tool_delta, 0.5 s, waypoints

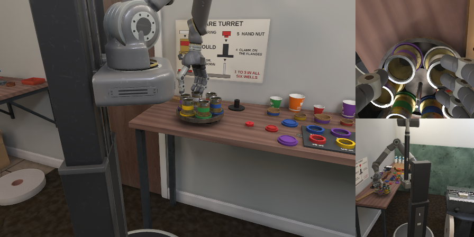R 56 318 1133, -11 99 -9, 76 14 63, 79, tips 0 -53 176, 30 46 177, 0 50 178, -30 46 177. Base. Camera 458, -1 39 92, 100 1 0

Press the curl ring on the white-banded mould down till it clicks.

R500495484505499499501t500500499i500507502m500500500r500506502 B500500500
